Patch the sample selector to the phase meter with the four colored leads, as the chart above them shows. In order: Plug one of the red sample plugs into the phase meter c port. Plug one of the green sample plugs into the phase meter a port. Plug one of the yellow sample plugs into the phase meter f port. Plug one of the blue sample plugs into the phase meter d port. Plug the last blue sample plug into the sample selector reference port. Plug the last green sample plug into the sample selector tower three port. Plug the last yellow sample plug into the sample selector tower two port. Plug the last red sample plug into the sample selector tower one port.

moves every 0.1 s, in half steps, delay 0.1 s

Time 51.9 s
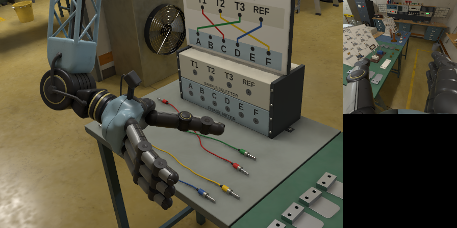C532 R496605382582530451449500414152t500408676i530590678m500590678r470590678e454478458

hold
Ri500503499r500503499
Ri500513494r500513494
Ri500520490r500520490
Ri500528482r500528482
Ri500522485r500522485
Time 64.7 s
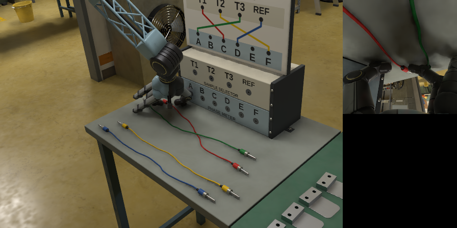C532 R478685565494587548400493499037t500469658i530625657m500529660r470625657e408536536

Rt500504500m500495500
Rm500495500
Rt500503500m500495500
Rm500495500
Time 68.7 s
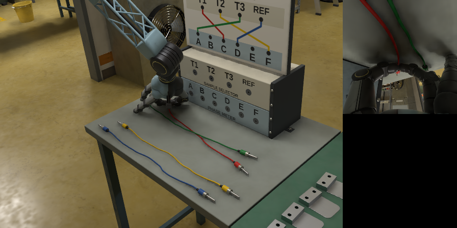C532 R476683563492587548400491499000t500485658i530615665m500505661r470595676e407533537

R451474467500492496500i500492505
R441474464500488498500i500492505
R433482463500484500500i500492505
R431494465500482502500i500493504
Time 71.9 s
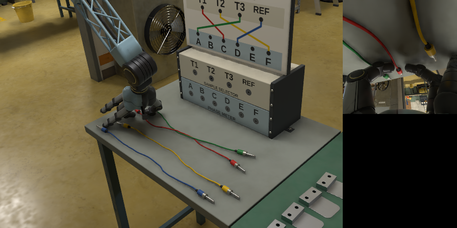C532 R450684549483588545402492480024t500475657i530624657m500522660r470625657e398530543

R500484500
R500470500
R500458498498498500500
R500452498492486497500
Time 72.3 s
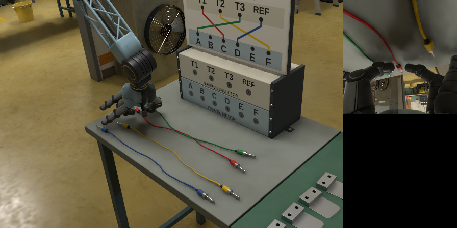C532 R451679549483588545402492480024t500475657i530625657m500522660r470625657e398524544

R502452500486474497500
R500480498484468496500
R500514498484468494500
R500536498486474495500
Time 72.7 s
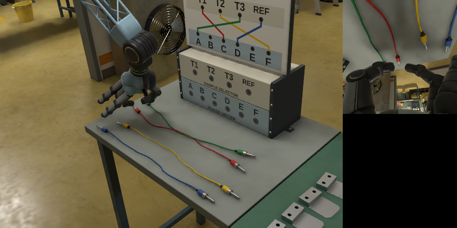C532 R451673548479592533408492462024t500475657i530625657m500522660r470625657e392523547

R502536500492484497500
R500526500e494528499
R500514498
hold
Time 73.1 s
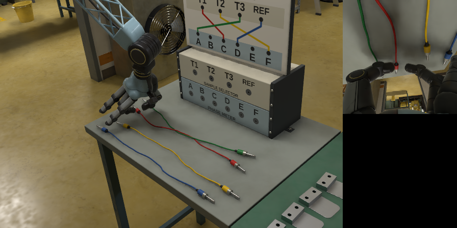C532 R451679548477594527412492454024t500475657i530625657m500522660r470625657e390529547

hold
R499502506
R501504512500498500500
R501508514
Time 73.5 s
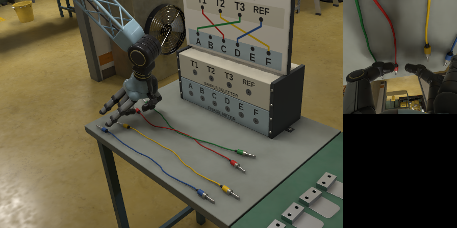C532 R451680548477594527412492454024t500475657i530625657m500522660r470625657e390529547

R501512514500496498500
R501516510
R499518508500498500500
R500518504500498500500
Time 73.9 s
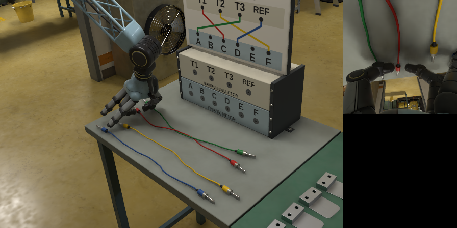C532 R451682551477594526413492452024t500475657i530625657m500522660r470625657e390532547

R500514500
R502508500
R500506500t500500501
R500506500
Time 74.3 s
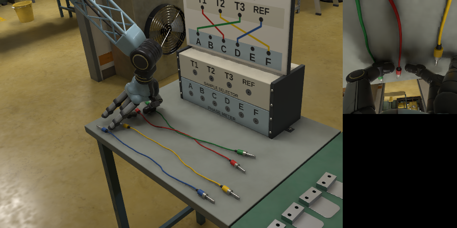C532 R451685551477594526413493451023t500476657i530625657m500522660r470625657e390534547

Rt500499502
hold
hold
R500490496t500498503
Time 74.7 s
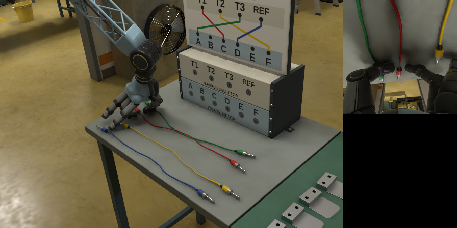C532 R451685552478594526413493451022t500476657i530625657m500522660r470625657e390534547

R503476492
R507468491t500499501
R505468486t500500499
R505480490
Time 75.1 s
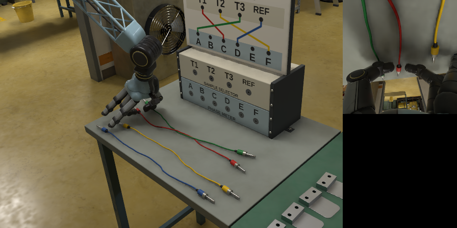C532 R452680550477594526413493451024t500475659i530625657m500522660r470625657e391529547

R503492494
hold
hold
hold
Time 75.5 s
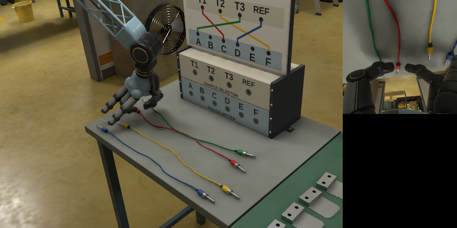C532 R453678549477594526413492451024t500475658i530625657m500522660r470625657e391528547

R497502506
R495506512
R492512515
R493516513500502500500
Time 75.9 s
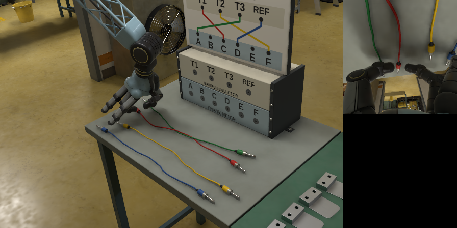C532 R452679550477594526413492451024t500475658i530625657m500522660r470625657e390529547

R493518511
R495520508
R498520504
R498516502
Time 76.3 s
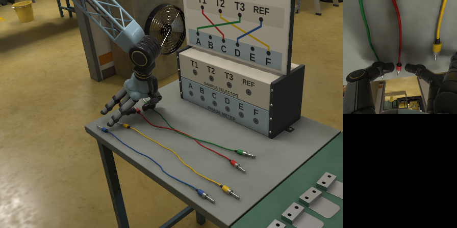C532 R451683553477594526413492451024t500475658i530625657m500522660r470625657e390532547

R500510502
R500508502
hold
hold
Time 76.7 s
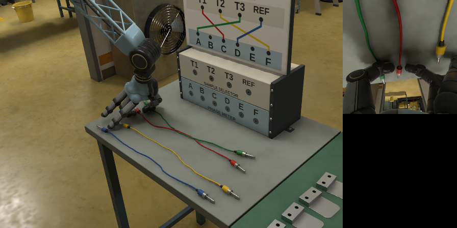C532 R451685553478594526413493452023t500476656i530625657m500522660r470625657e390533547

Rt500499502
hold
Rt500500502m500498500
Rt500503502m500495500
hold
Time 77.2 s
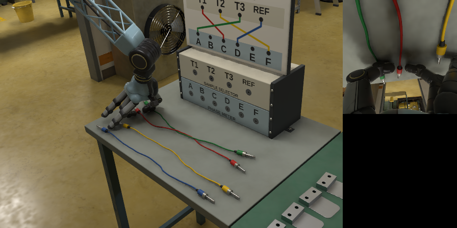C532 R451685553478594526413493452022t500477657i530625657m500521660r470625657e390533547

Rt500503501m500495500
Rt500503501m500495500
Rm500495500
Rt500503501m500495500
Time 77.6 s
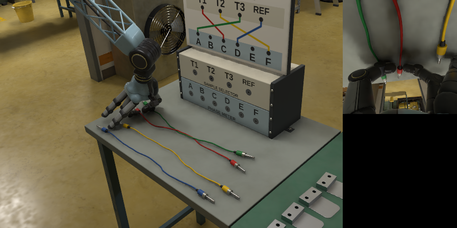C532 R451685553478594526413493452012t500480657i530625657m500515660r470625657e390533547

Rt500503501m500495500
Rt500503501m500495500
Rt500499501m500499500
Rt500503499i500497503m500492496r500498502
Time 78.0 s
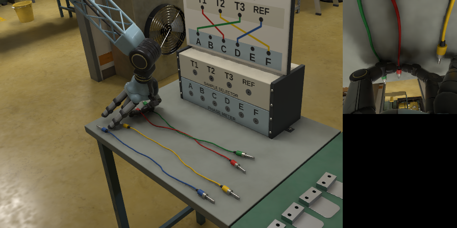C532 R451685553478594526413493451007t500482657i530625657m500512661r470625657e390533547

Rt500508497i500493506m500486492r500494505
R498504498t500511495i500493506m500482489r500492507
R498494498i500493506r500492506
R500480500t500510495i500492506m500485491r500492506e491490505
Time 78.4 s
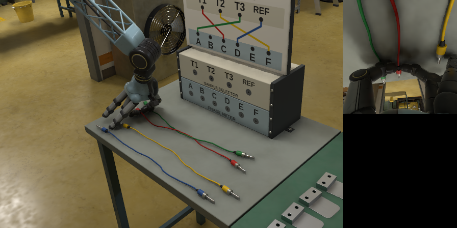C532 R451685553478594526413493452001t500484657i530620661m500508659r470619662e390533547

R502458500i500492506r500492506
R504438496500502500500t500507497i500492506m500489494r500492505
R511416493500508500500t500504499i500492505m500493497r500492505
R519402490500518500500t500505498i500492505m500492496r500492505
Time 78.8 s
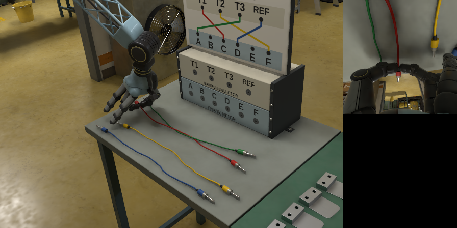C532 R451675552478594526412493453001t500484657i530611668m500508659r470609669e388523549

R534396483498528500500t500506497i500496502m500490495r500492505
R544400476498536498500t500508496i500495503m500488493r500493504e500420500
R555416469496544498500t500509495i500495503m500486492r500496502e504440496
R562440464496548498500t500510495m500485491
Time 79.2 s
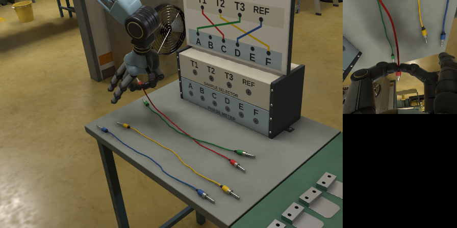C532 R459653548486594530403494475001t500484657i530604672m500508660r470600674e388506549

R564466462496548498500t500511494m500483490r500498501
R568484462496550498500
R566504460496550498500r500498501
R566518460496550498500
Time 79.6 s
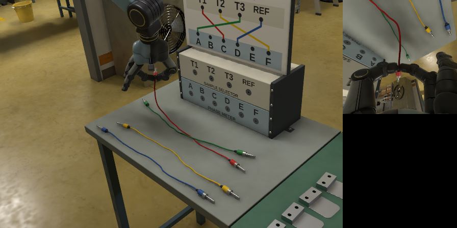C532 R474646540499595530401496512000t500485657i530600674m500508660r470598675e394502546

R566536460496550498500
R566548462496550498500e532544485
R568562464496550498500e530558485
R565572468494548497500
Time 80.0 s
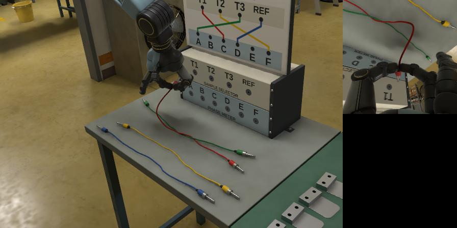C532 R488655532511596525412497548000t500485657i530600674m500508660r470598675e401511542

R561576476496542498500
R554572485496534498500
R543558496498522498500
R530542503500510498500
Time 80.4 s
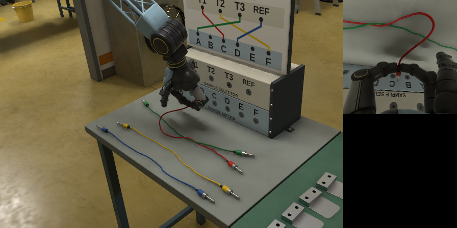C532 R501670527518597518430500571000t500485657i530600674m500507660r470598675e409524537

R518524506
R510512505
Rt500509495m500485491r500499500
Rt500506497i500499500m500490495r500498500
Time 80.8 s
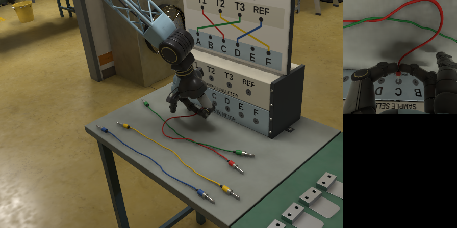C532 R505675528518597518432500573000t500484657i530600674m500508660r470598675e411528535

Rt500505498m500492496
Rr500498501
Ri500498501
Ri500497501
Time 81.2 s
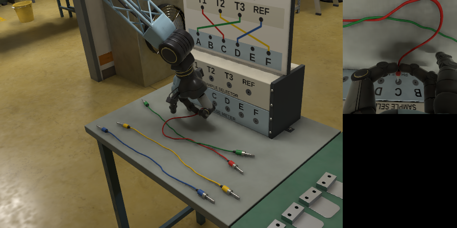C532 R505675528519597518431500573001t500484658i530598675m500508660r470595676e410528535

hold
R502500504498500502500
R507502511i500498501m500493496
R513504515498500502500
R515508515
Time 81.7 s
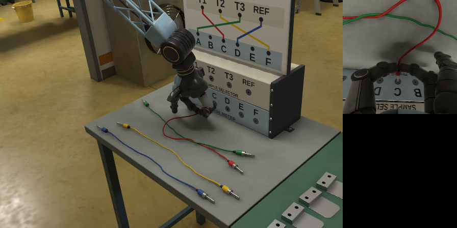C532 R506676530518597516432500573001t500484658i530595676m500508660r470594677e411529535

R513506515t500505498
R509502515
R509498513t500504498i500501499r500501499
R511496513
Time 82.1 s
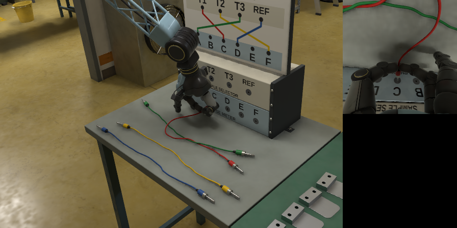C532 R509676533517597516432500573001t500484658i530594677m500508661r470594677e411531534

R515496513502496498500i500502499r500502499
R517496516504494496500t500505497i500501500r500501500
R519498516505494494500t500506497m500491495
R520498520505494494500t500507496i500499500m500490494r500499500
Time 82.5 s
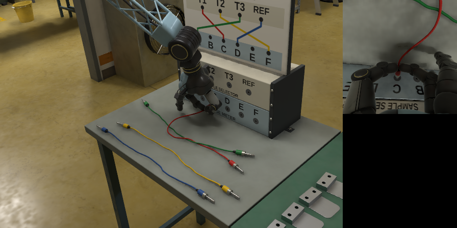C532 R511676535519597518429500571001t500484658i530596676m500508660r470596676e413532533

R522496524507492495500m500489494
R522498522507492495500t500508495i500499500m500488493r500499500
R516498518
Rt500508496m500487493
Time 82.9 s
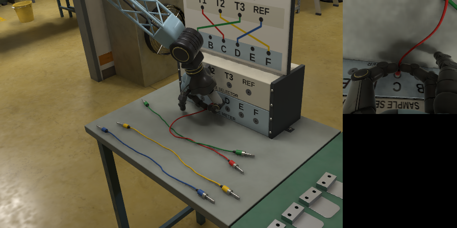C532 R513677537520595522427500568001t500484658i530595676m500508660r470595676e414533532

hold
hold
hold
R509496513
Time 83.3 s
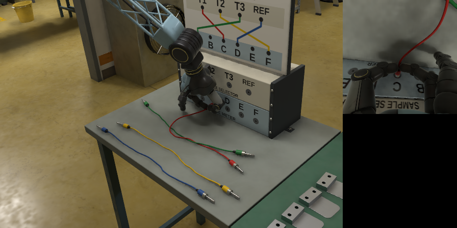C532 R513677537521595522427500568001t500484658i530595676m500509660r470595676e414533532

R505496511
R501496506
R498496502
R498496502
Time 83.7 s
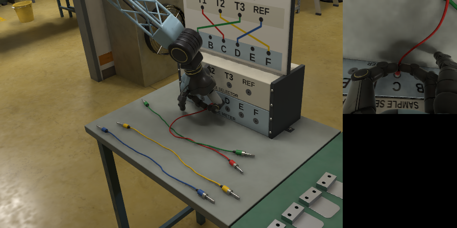C532 R513676537521595522427500568001t500484659i530595676m500508660r470595676e414532532

hold
hold
R498498502
Rt500506496i500504498m500492495r500504498
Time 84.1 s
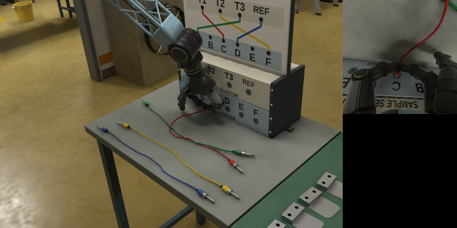C532 R513676537521595522427500568001t500483659i530595676m500508660r470595676e414532532

R496498500t500499498i500517491m500502498r500517491
R494496497t500493500i500521488m500512499r500521487
R483486492500494500500t500492501i500522486m500515500r500522486e489488511
R471474489500488500500t500493499i500516488m500514501r500517488
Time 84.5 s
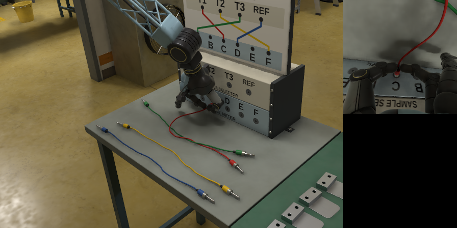C532 R511675536520595523425500567014t500479659i530615665m500516659r470614665e413530533

R456470494502478500500t500496499i500510492m500507501
R443470503502468500500
R432478520502458502500
R426486533502450502500
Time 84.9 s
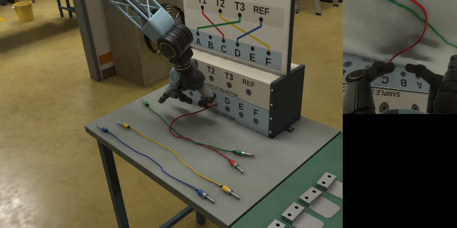C532 R499669537514595528412499548025t500475657i530624657m500523660r470623658e408523538

R424494541504448504500r500502498
R424498543504448504500
R426502543502448504500e470506519
R425504545502448504500e468508519
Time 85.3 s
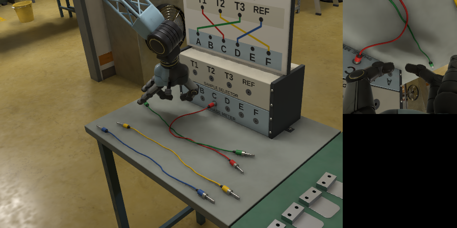C532 R483668546501594533401497511025t500475658i530624657m500523660r470623659e402521542

R423510547501448506500e468512517
R426514543501450506500e470518515
R434524538502454504500
R445530533502460504500
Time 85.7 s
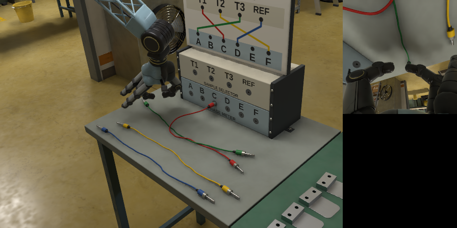C532 R467671556486594531404494474025t500475658i530624657m500523660r470623659e395525546

R459536526502472504500
R474538518500484502500
R487528509500492500500
R495514506
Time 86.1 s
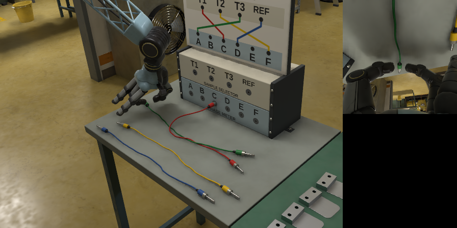C532 R460679560480594528409493459025t500475658i530624657m500523660r470623659e393531546

hold
hold
hold
hold
R498502504
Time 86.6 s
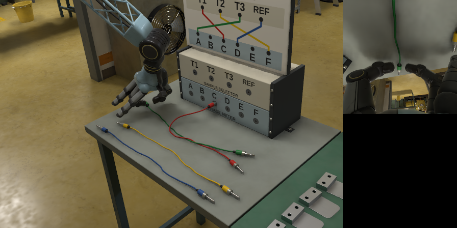C532 R460679560480594528409493459025t500475658i530624657m500523660r470623659e393532546

R495504510
R493508513500502502500
R491512513
R493516511
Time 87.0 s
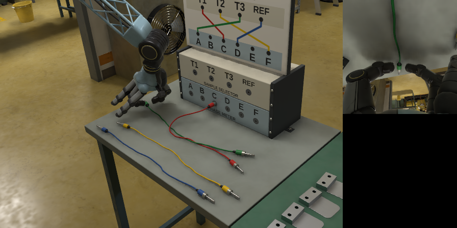C532 R459681563479594529409492460025t500475658i530624657m500523660r470623659e392533546

R495518510
R498518504
R498514502
R500510500
